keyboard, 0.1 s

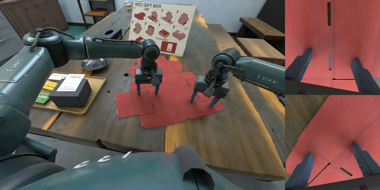R 262 403 337, 0 100 2, -93 0 38, 70. L 25 403 398, 0 100 0, -100 0 -2, 71. Base. Head 18 47. Camera 418, 0 73 69, 100 0 0

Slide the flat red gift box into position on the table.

R> a2 s8 e3 L> d2 w2 e3 x1
